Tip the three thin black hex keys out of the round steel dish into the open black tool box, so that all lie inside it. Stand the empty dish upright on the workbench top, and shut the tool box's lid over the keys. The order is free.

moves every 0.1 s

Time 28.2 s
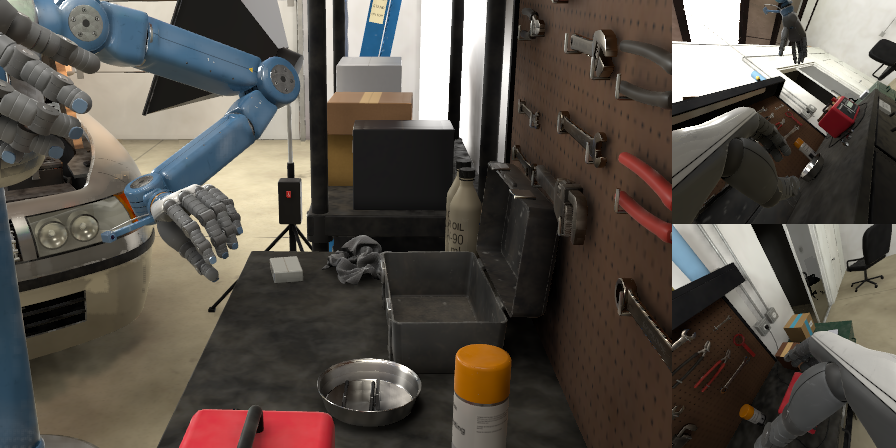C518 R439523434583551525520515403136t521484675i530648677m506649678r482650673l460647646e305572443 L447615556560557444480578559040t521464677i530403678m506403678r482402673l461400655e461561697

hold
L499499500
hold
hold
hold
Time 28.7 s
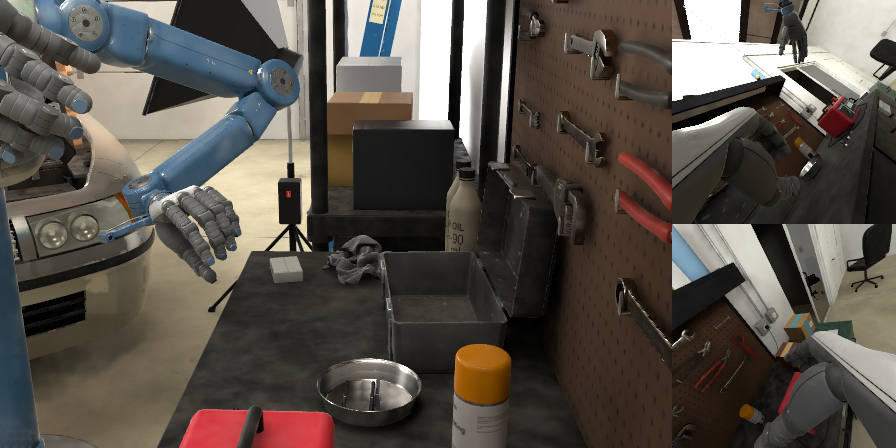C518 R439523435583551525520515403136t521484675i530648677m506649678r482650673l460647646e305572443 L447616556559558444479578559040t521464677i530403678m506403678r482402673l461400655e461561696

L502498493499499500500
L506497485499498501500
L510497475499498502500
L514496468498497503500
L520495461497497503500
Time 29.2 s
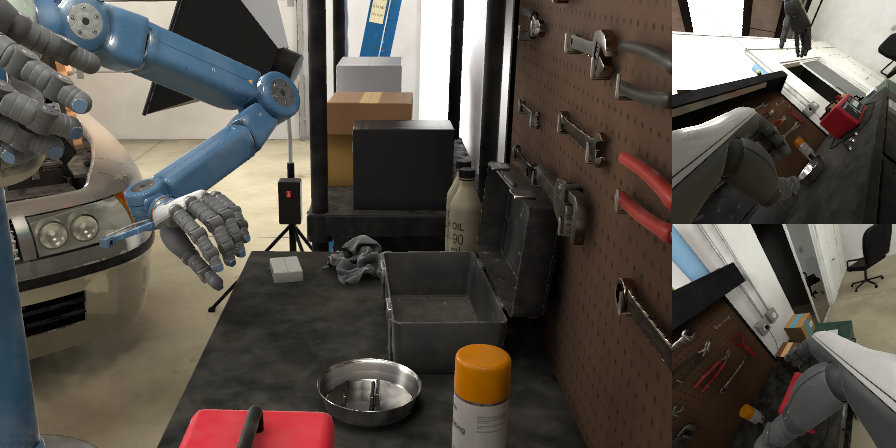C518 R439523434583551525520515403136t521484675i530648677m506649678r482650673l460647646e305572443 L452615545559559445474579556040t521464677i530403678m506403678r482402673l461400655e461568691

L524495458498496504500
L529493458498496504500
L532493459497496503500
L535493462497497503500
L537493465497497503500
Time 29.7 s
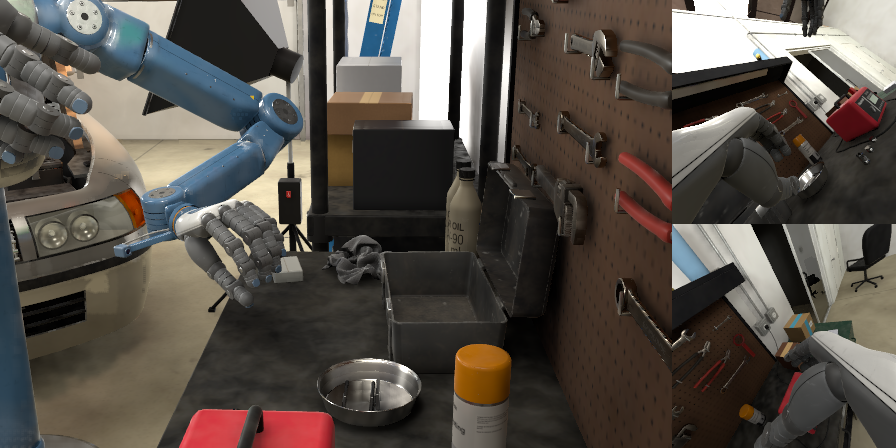C518 R439523434583551525520515403136t521484675i530648677m506649678r482650673l460647646e305572443 L469613524559561447465579551040t521464677i530403678m506403678r482402673l461400655e463579677

L539492467498497503500
L539493470498497502500
L535493474498498502500
L529494479498498502500
L521495485
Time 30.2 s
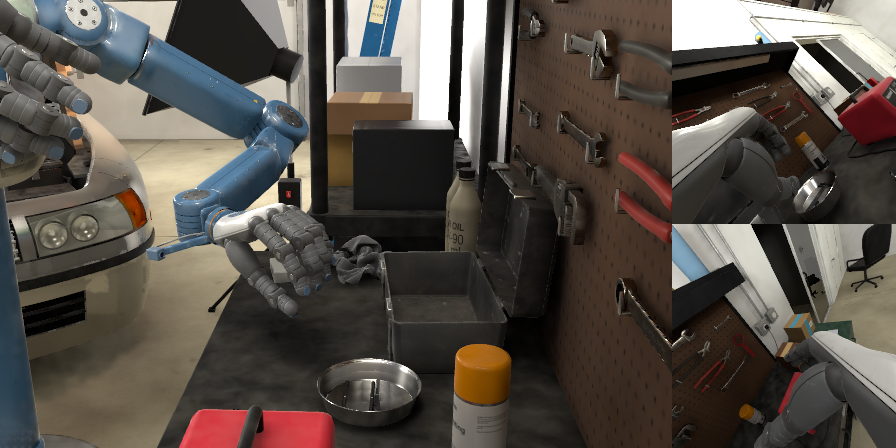C518 R439523434583551525520515403136t521484675i530648677m506649678r482650673l460647646e305572443 L487611511558562447459578547040t521464677i530403678m506403678r482402673l461400655e467581667

L513496490499499500500
L506498496
L501498499
hold
hold
L501506500t500497500i500503500m500502500r500502500l500502500
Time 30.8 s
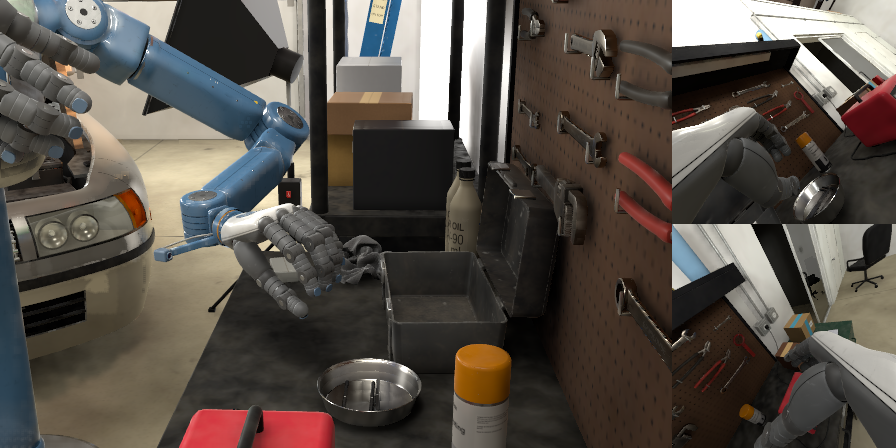C518 R439523434583551525520515403136t521484675i530648677m506649678r482650673l460647646e305572443 L490610509558562447459578547040t521464677i530403678m506403678r482402673l461400655e467582665

L502515500500500501500t500495500i500505500m500505500r500505500l500505500
L503524500t500491498i500505499m500502499l500504500
L504529499501500501500t500499500i500502500m500501500r500501500l500501500
L505532499t500498500i500502500m500501500r500501500l500501500
L505532499501500501500t501491498i500506499m500503500r500505500l500505500
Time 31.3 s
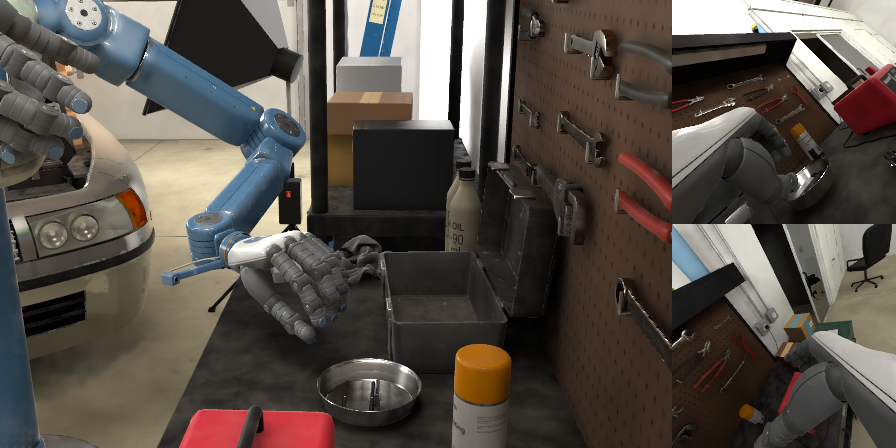C518 R439523434583551525520515403136t521484675i530648677m506649678r482650673l460647646e305572443 L493623508558563448458577547030t521459676i530408678m506406678r482406673l461403655e465586664

L505529498501500501500t500499500i500503500m500502500r500503500l500504500
L506524497t499498500i500502500m500504500r500504500l500504500
L507517494t500499500i500501500m500501500
L509512492t501486497i500508498m500504499r500505500l500504500
L509509491t500501501i500502500m500502500r500502500
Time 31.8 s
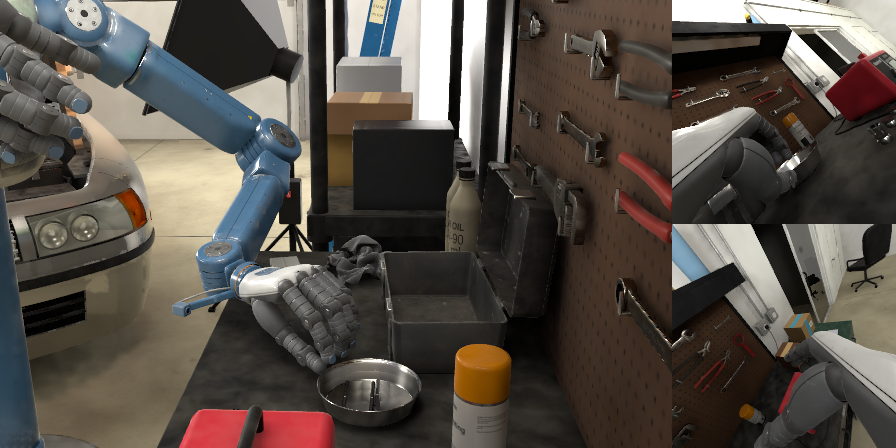C518 R439523434583551525520515403136t521484675i530648677m506649678r482650673l460647646e305572443 L497635506557564448457577548017t522451675i530414677m506411677r482412673l461410655e463591660

L507509493t499501502i500502501m500504501r500504500l500504500
L505509495t499508502i500501501m500503501r500505500l500506500
L503508497i500504500m500505500l500506500
L501504498i500505500m500506500r500505500l500506500
Li500504500m500505500r500505500l500506500
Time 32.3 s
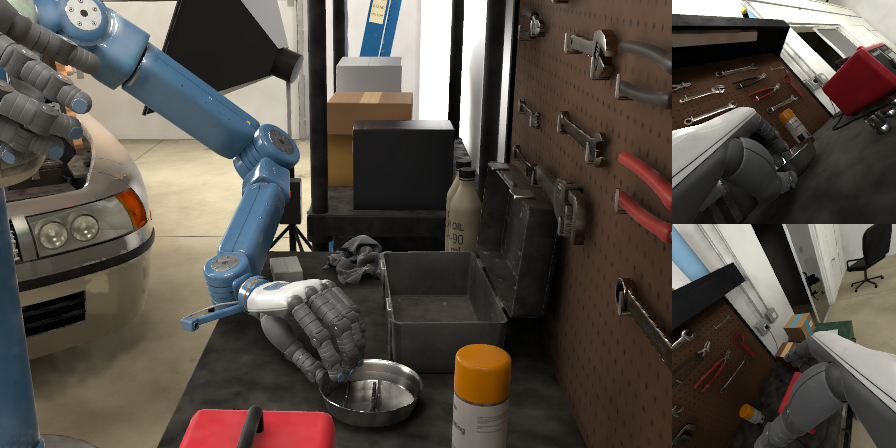C518 R439523434583551525520515403136t521484675i530648677m506649678r482650673l460647646e305572443 L500639503557564449457577548016t521455677i530419678m506417678r482419673l461418655e462593658

Li500505500m500505500r500505500l500505500
Li500505500m500506500r500500499
Li500505500r500499499
Lt501492499i500503499m500502499r500502499
Lt502477494i499510496m500504497r500502499l500502500
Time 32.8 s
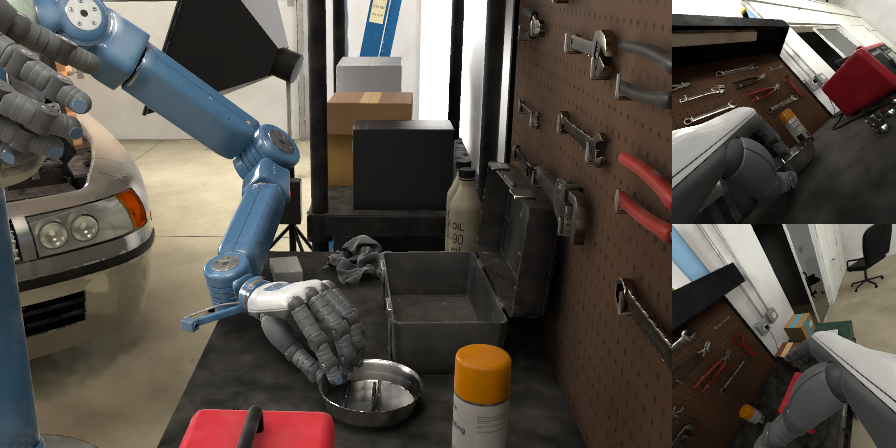C518 R439523434583551525520515403136t521484675i530648677m506649678r482650673l460647646e305572443 L500639503557564449457577548008t521455677i530426678m506425678r482420672l460423655e462593657

L499497500t503471490i499513494m500506496r501503499l500503500
L499490500500500500500t503472490i499514494r501504498
L499482500t503471489i499517493m500505498r501505498e507492499
L499473501t503468487i498519492r500506498
L500466502t503466486i498520491m501506497
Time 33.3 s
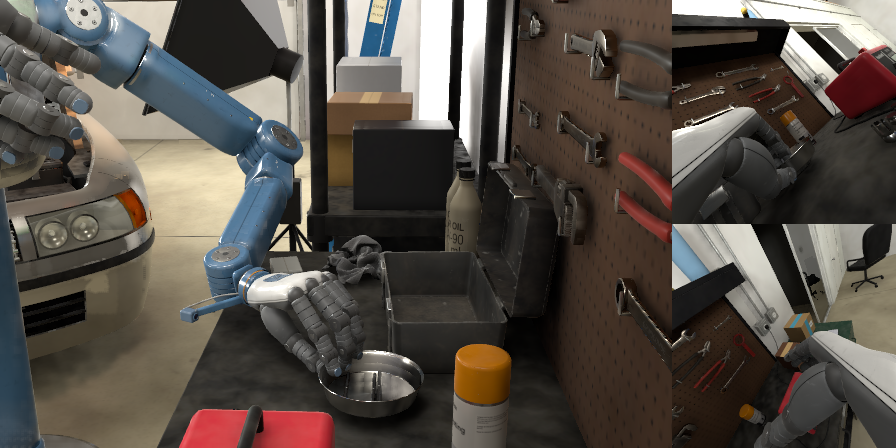C518 R440523434583551525520515403136t521484675i530648677m506649678r482650673l460647646e305572443 L500634503556565449457576548001t522449676i529426678m506428676r482421672l460426655e464590658

L502460503t503464486i498521491m501507497l501501500
L502458504i500522491m501507497r501505498
L502460505
L502463505
L502471505t498465485i493520491
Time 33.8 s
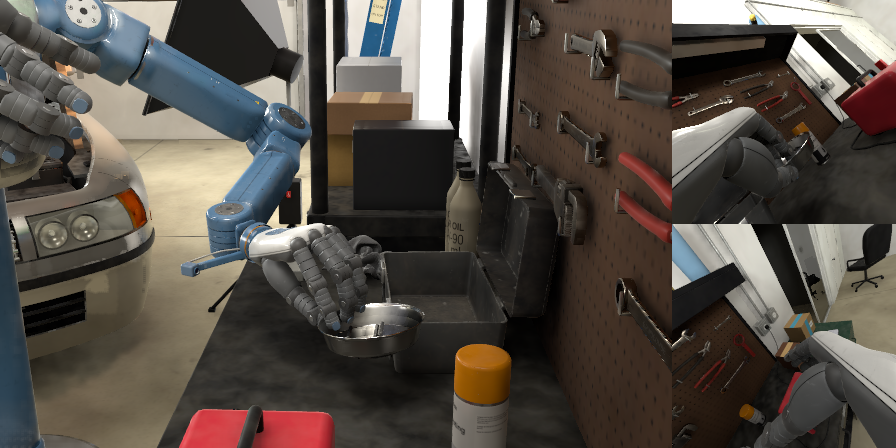C518 R439523434583551525520515403136t521484675i530648677m506649678r482650673l460647646e305572443 L501616505556565449456576549000t526450677i536429678m506429676r483422672l461427655e469581662

L501479503
L500490502
Li500522490
hold
hold
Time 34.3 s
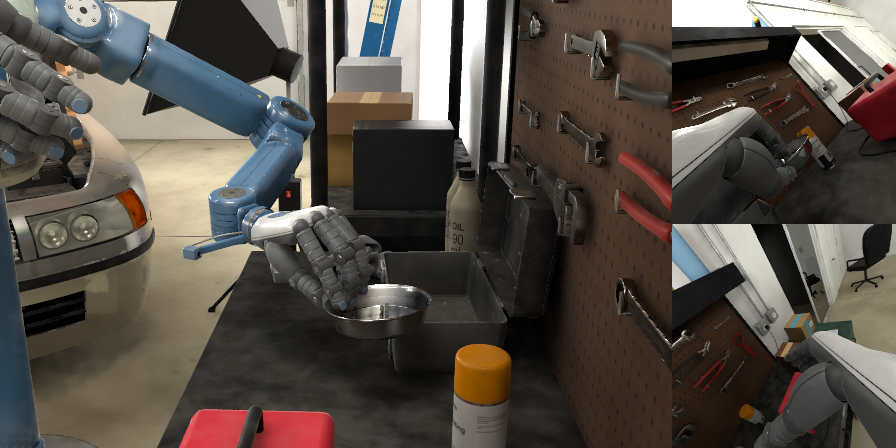C518 R439523434583551525520515403136t521484675i530648677m506649678r482650673l460647646e305572443 L502611506556565449456576549000t523448676i533427678m506429676r483423672l461427655e470579663

L500496503498497499500
L503493507497493500500
L505490510496489502500
L508488513495486503500
L511487517494482503500
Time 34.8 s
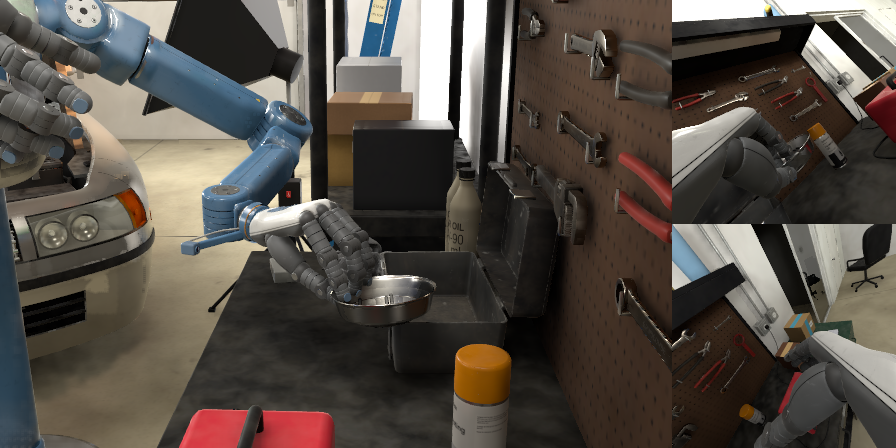C518 R439523434583551525520515403136t521484675i530648677m506649678r482650673l460647646e305572443 L505608510561565454448576538000t523449676i535428678m506429676r483422672l461427655e469581662

L512486520493479503500
L513484520493478504500
L514485521492478505500e495516479
L515486523490479505500
L516488525487481505500
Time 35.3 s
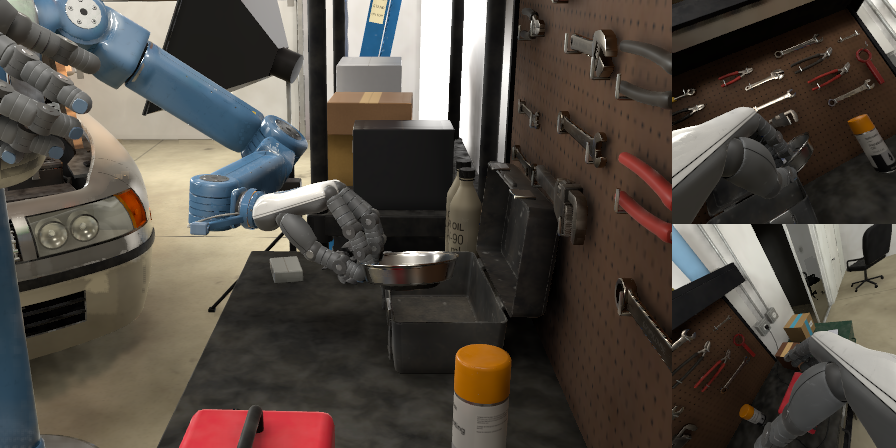C518 R439523434583551525520515403136t521484675i530648677m506649678r482650673l460647646e305573443 L512602521568566468432573506000t523449676i535428678m506429676r483422672l461427655e466588656

L518491529483483506500
L520493532479485506500
L521495533477486506500
L521496533476487506500i493521489m500507496
L519496531475488506500e491504514
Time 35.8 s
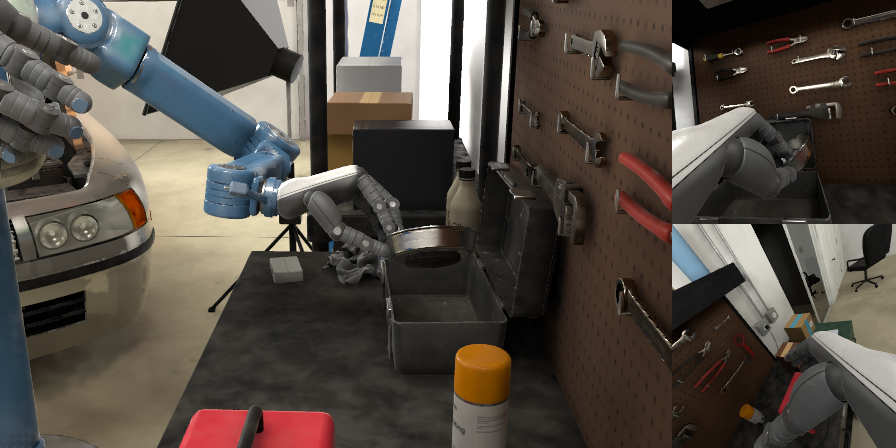C518 R439523435583551525520515403136t521484675i530648677m506649678r482650673l460647646e305573443 L523599537568562461427558463000t523449676i534428678m506429676r483422672l461427655e461592662

L516497528475490506500
L510497520474493505500
L505499512474495504500
L501500507473497503500
L499501504473499503500t502466486i495524489
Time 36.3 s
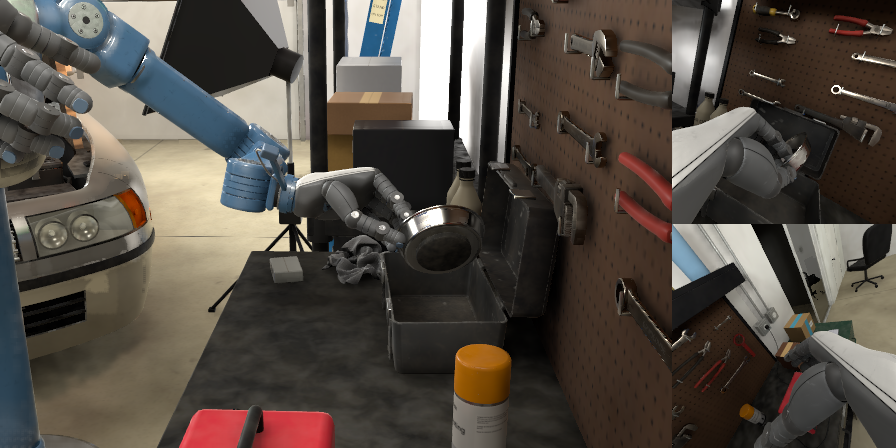C518 R439523435583551525520515403136t521484675i530648677m506649678r482650673l460647646e305572443 L528599545568546442428525436000t523448676i533427678m506429676r483424671l461427655e455595670

L498502503474500502500
L498501502476500502500
L498501502478499502500r500500501
L499500502478499503500
L498502502478500503500
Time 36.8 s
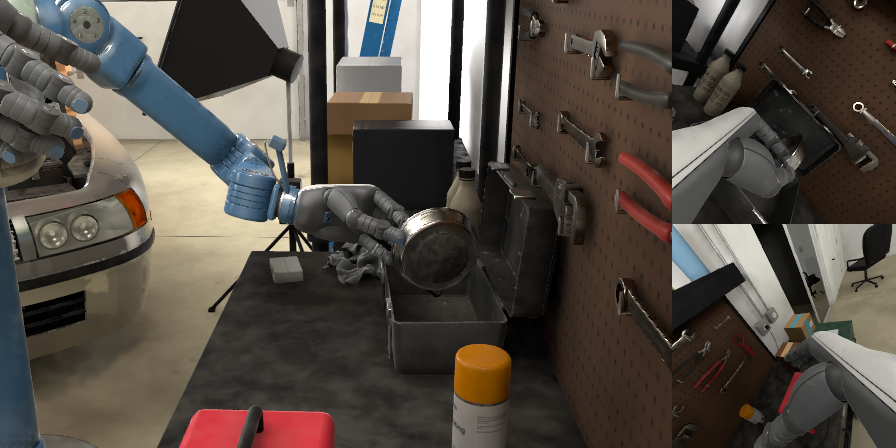C518 R439523435583551525520515403136t521484675i530648677m506649678r482650673l460647646e305572443 L528599545566520428428492431000t521446675i527425678m506430675r483426671l461427655e445602675

L498501502478500502500r500501499e485513501
L498502501479500502500
L498501500479500502500
L498501500481500502500
L498500500484500502500
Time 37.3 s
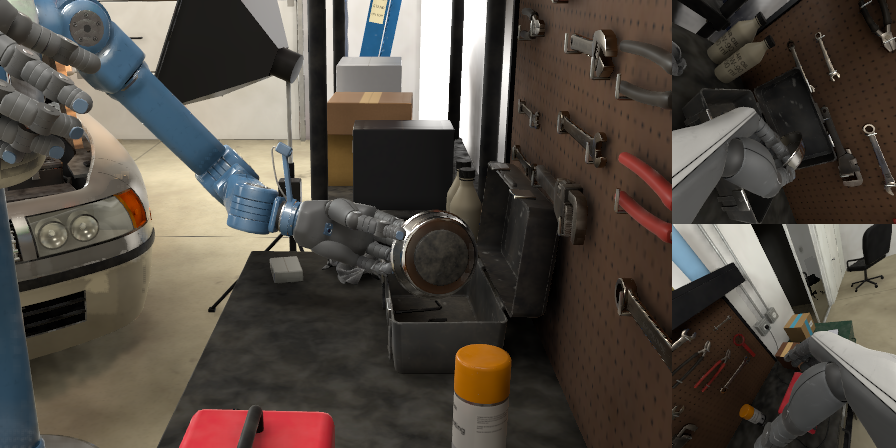C518 R439523434583551525520515403136t521484675i530648677m506649678r482650673l460647646e305573443 L528599545566495425429464440000t521446675i527425678m506430675r483427670l461427655e436609675

L498499501489500501500
L498500501493500501500
hold
Lt503469487l499501500
L499497500500500499500
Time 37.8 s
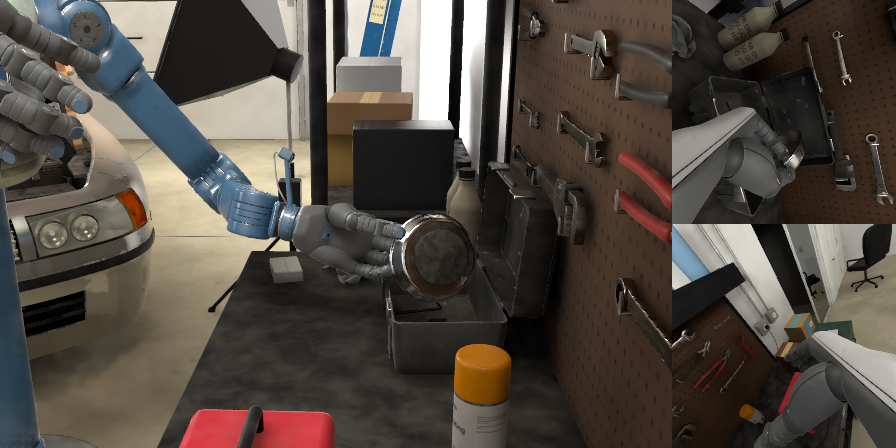C518 R439523435583551525520515403136t521484675i530648677m506649678r482650673l460647646e305573443 L528600545566488426430455445000t521446675i527425678m506430675r483427670l461427655e433612675

hold
hold
L498497499503500499500
L498496499507500498500
L497494498511500497500m500505498
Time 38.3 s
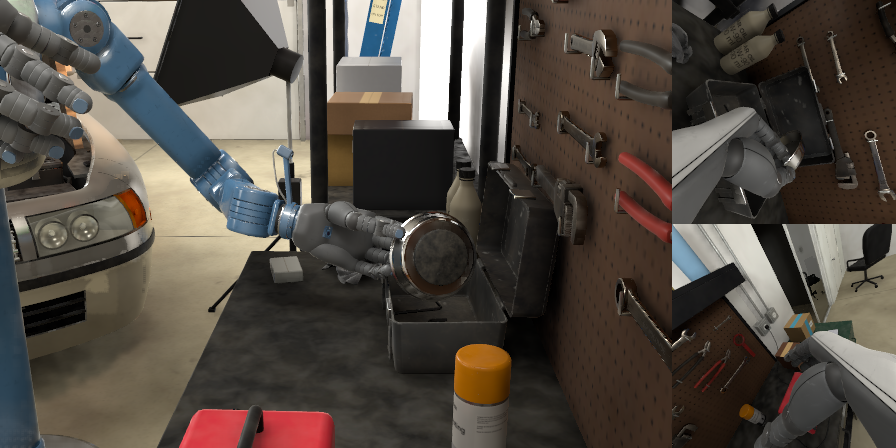C518 R439523434583551525520515403136t521484675i530648677m506649678r482650673l460647646e305573443 L528599545566492425429460442000t521446676i527425678m506430675r483427670l460427655e434611675

L497493497515500497500
L496492496520500497500
L496490495524500496500
L495490494529500495500
L495489492532500494500
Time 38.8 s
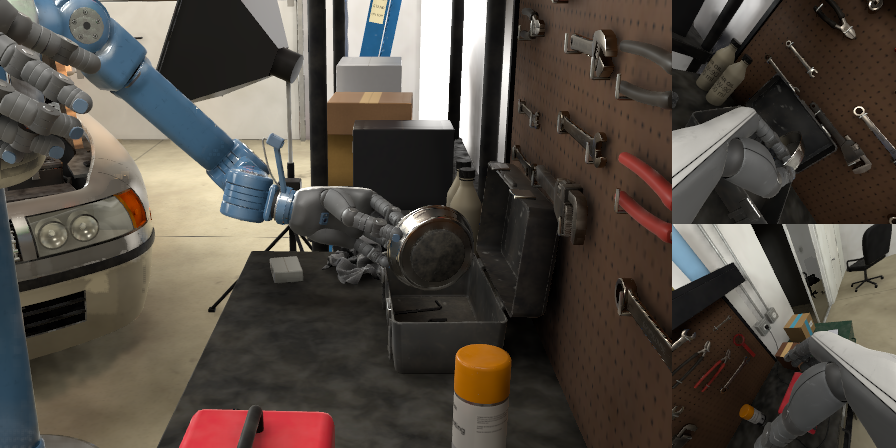C518 R439523435583551525520515403136t521484675i530648677m506649678r482650673l460647646e305573443 L526598542566520428428491431000t521446676i527425678m506430676r483427670l460427655e444604673

L494489490533501493500e528483481
L492490488533502493500e527483481
L489495484531507491500
L486499480528513489500t502469487l501500499
L483504476525518488500
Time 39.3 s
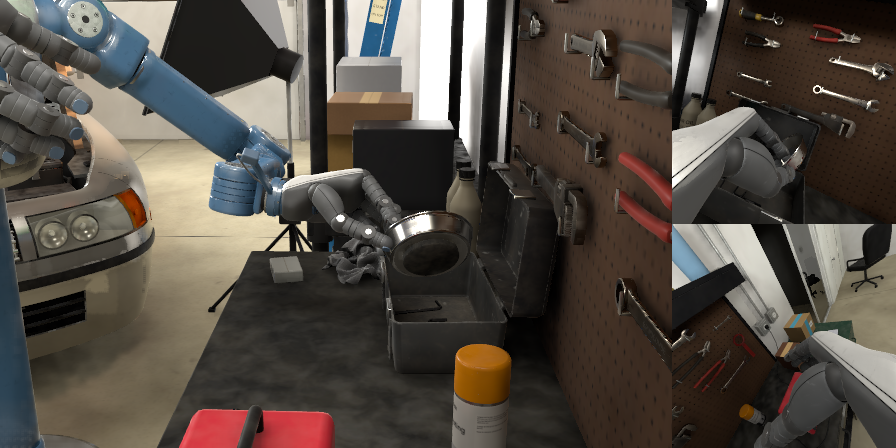C518 R440523434583551525520515403136t521484675i530648677m506649678r482650673l460647646e305573443 L521598535564548440423537448000t521446675i527425678m505430676r483427670l461428655e456595667

L482504475523520488500
L481506473522521489500
L480506473522522489500
L480506473522523489500
L480505473521523489500
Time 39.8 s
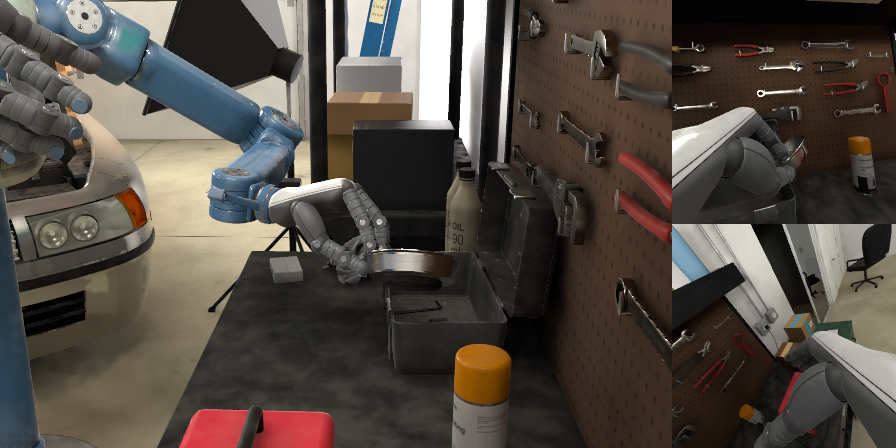C518 R439523434583551525520515403136t521484675i530648677m506649678r482650673l460647646e305573443 L512602521552562442423563499000t521446675i527425678m505430676r483426671l461427654e464585669

L481505472521522489500
L481506473520521489500
L481508475518519490500
L482514478516516492500t501470487
L484524480512512493500
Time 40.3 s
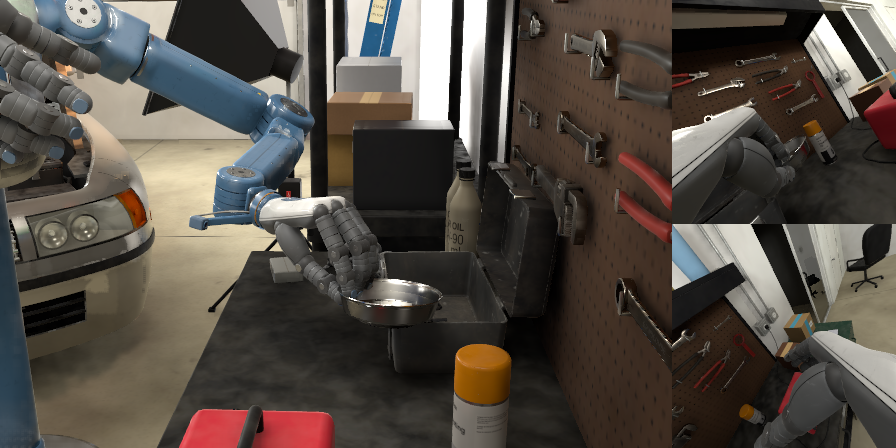C518 R439523434583551525520515403136t521484675i530648677m506649678r482650673l460647646e305573443 L504609508547573450440567543000t521446675i527426678m505429676r483425671l461427654e470578665

L485533482509508493500
L486539485506505494500
L488538488503502495500
L491530493501501496500t501471488r500504498
L493520495
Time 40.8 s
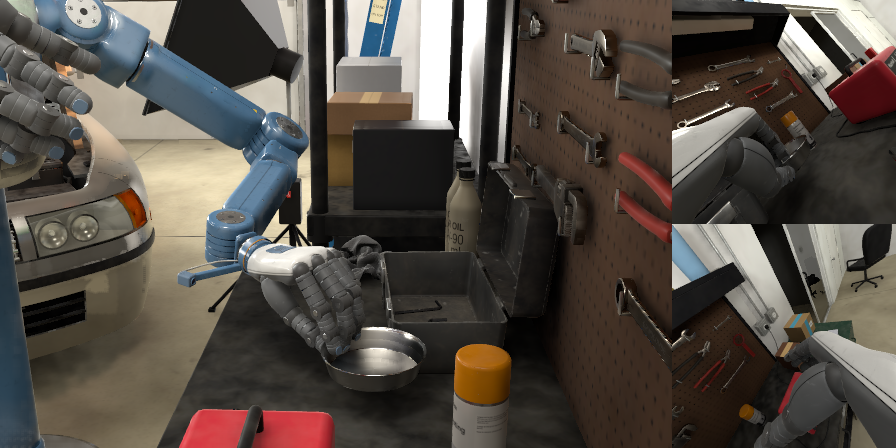C518 R440523434583551525520515403136t521484675i530648677m506649678r482650673l460647646e305572443 L499627502550574454449568553000t521446675i527426678m505429677r483424672l461427654e467586658

L496507498500500498500
L497501499
hold
hold
L498504501500500501500
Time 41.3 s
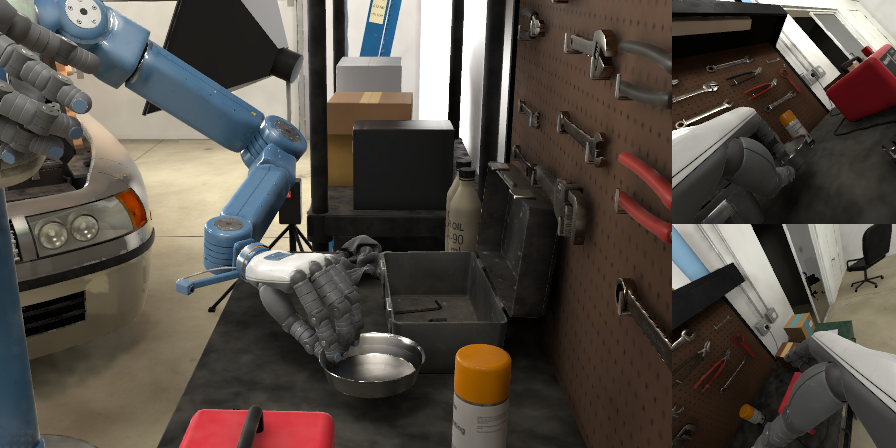C518 R439523434583551525520515403136t521484675i530648677m506649678r482650673l460647646e305573443 L499629501551573455449568553000t521446675i527426678m505429677r482424672l461427654e466588657

L498510501501500502500
L498515501501500503500
L499515500501500502500
L499514501501500502500
L498510501
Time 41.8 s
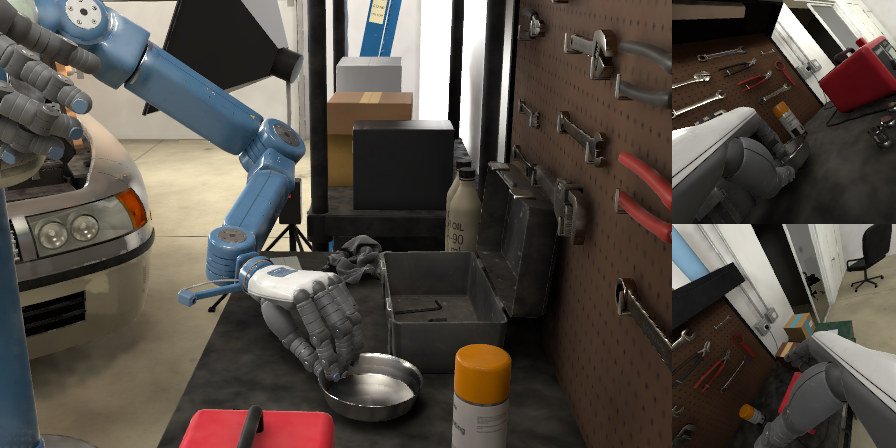C518 R439523434583551525520515403136t521484675i530648677m506649678r482650673l460647646e305573443 L498638502547577456446564554000t521446675i527426678m505429677r482424672l461427654e465590656

L499507501r501505498
L499506500500500500500t500478492i501520492m501505497r501504498
L499502500t500492498i501507498m500502499r500501499
L498500500t500501500i499500500m500499500r500499500
Li498499500l500499500
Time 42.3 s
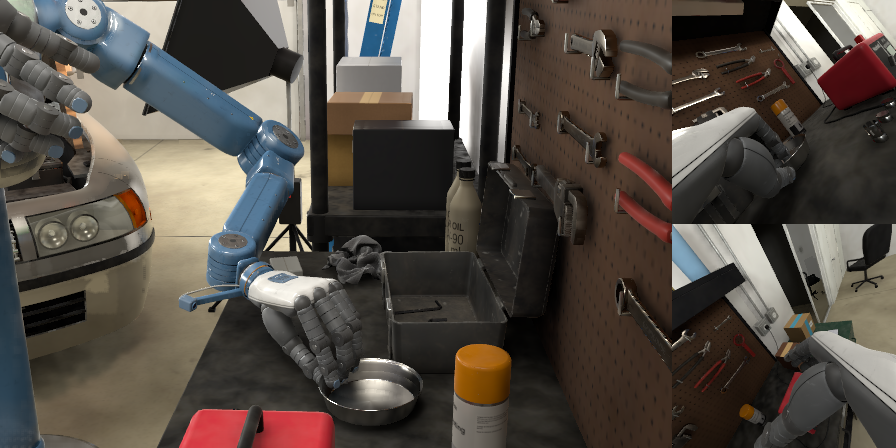C518 R439523435583551525520515403136t521484675i530648677m506649678r482650673l460647646e305572443 L498640502547577456446564554001t521448676i527424679m505428677r482423672l461427654e465590656

Lt500501500m500499500r500499500l500498500
Li500500499m500499500r500498500l500498500
Lt500503500i500498499m500497500r500496500l500496500
Lt500507500i500491499m500491500r500493500l499492500
Lt500511500i502483500m500486500r500490501l500490500
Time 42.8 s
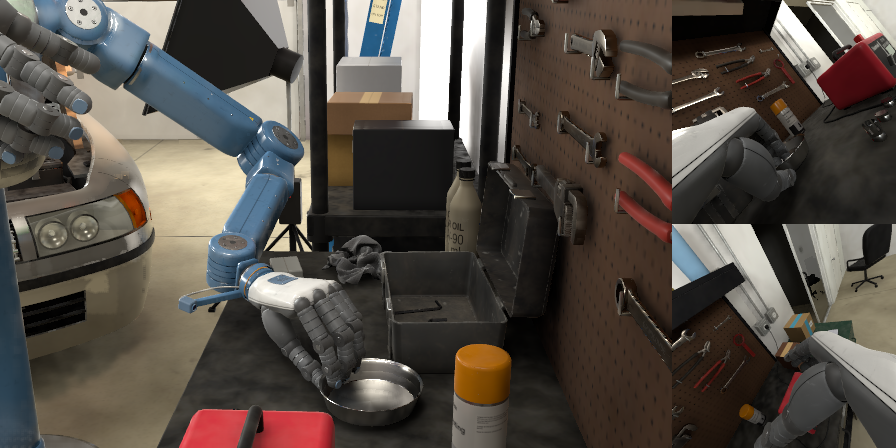C518 R439523434583551525520515403136t521484675i530648677m506649678r482650673l460647646e305573443 L498640502547577456446564555012t521453676i527418678m505421677r482417672l461420654e464591656

Lt500507501i502490500m500489501l500487501
Lt500502501i502497500m500494501l500490501
Lt501500501i501503500m500498501
Li501502500l500498500
hold
Lt500501500
hold
Lt500502500
hold
L499497500t500504501i500499500m500498500r500498500l500498500
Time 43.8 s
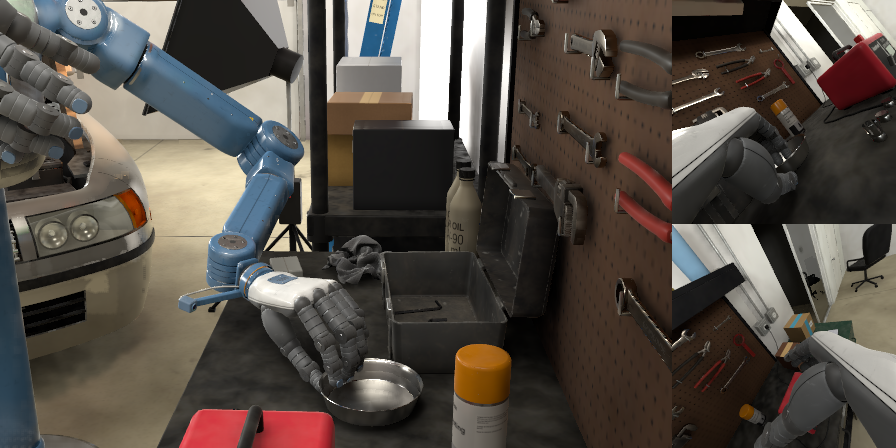C518 R439523434583551525520515403136t521484675i530648677m506649678r482650673l460647646e305573443 L498640502547577456446564554023t521457676i530412678m505412678r482411672l461408655e464591656

L498491502
L497483503t500505501i500497500m500497500r500497500l500497500
L496476504t500505500i500495500m500495500r500495500l500495500
L497473505500499500500t500507499i500492500m500492500r500492500l500492500
L502469506499496498500i500493500m500493500r500493500l500493500
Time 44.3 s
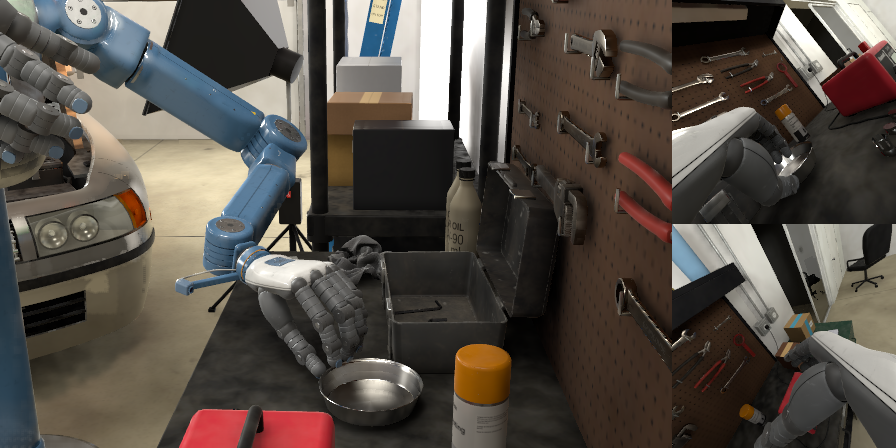C518 R439523434583551525520515403136t521484675i530648677m506649678r482650673l460647646e305573443 L497632503547577456446564554037t521464677i530406678m505406678r482405672l461402655e466587658

L508465507497493497500t500502500
L514457509496490496500i500498500
L519450511496487495500
L523449515496486495500
L528452519497486496500
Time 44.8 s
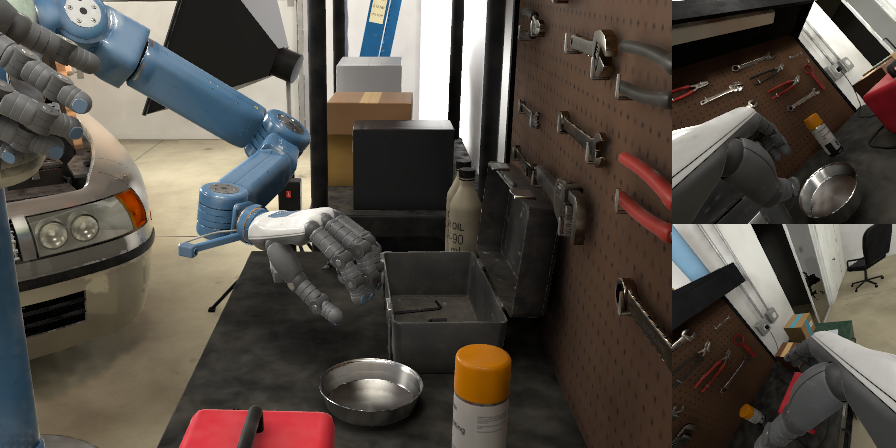C518 R439523434583551525520515403136t521484675i530648677m506649678r482650673l460647646e305573443 L506610509559571461441571540043t521466677i530401678m505402678r482401673l461398655e468584657

L534459525498486496500e508487500
L538465529498487497500e509484504
L540470531499488497500
L542473533500488498500
L542474534500488498500
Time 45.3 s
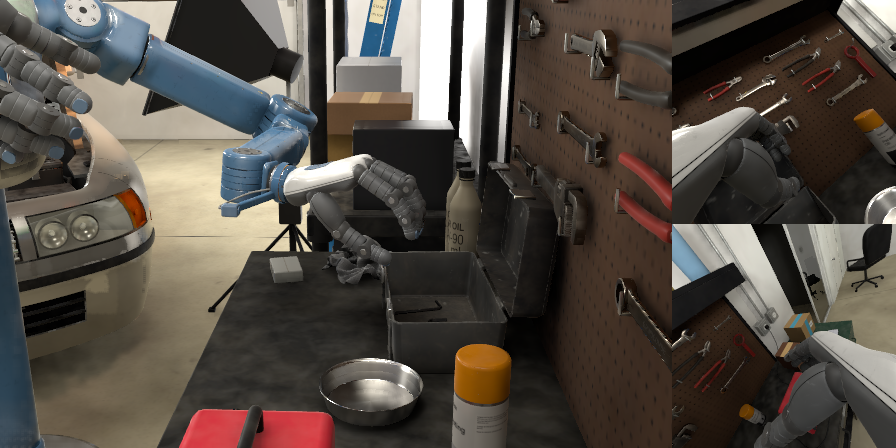C518 R439523435583551525520515403136t521484675i530648677m506649678r482650673l460647646e306573443 L525593524569567473437574524043t521466677i530401678m505402678r482401673l461398655e472576662

L541474534500488498500
L541475534500488498500
L541475533500488498500
L542474534500488498500
L540475532500489498500e505486503
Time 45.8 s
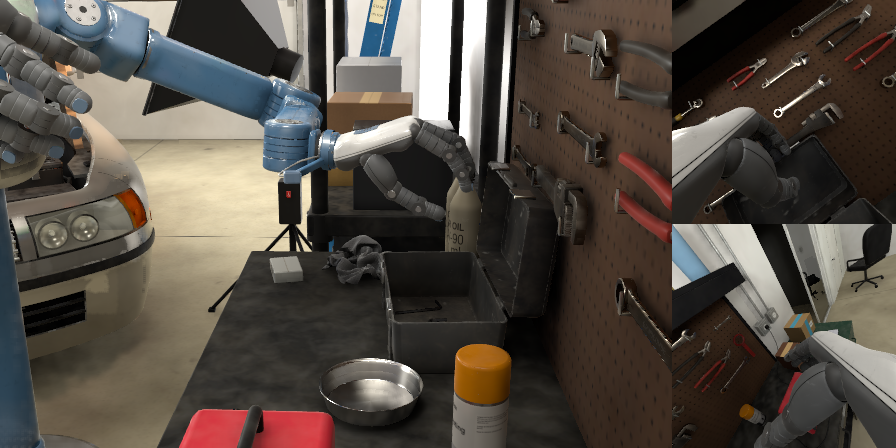C518 R439523435583551525520515403136t521484675i530648677m506649678r482650673l460647646e305573443 L547581542574566487435576511043t521466677i530401678m505402678r482401673l461398655e474568668

L535478529500490499500e505487501
L529481525500491499500
L521485518500493499500
L514490512
L505494505501498499500
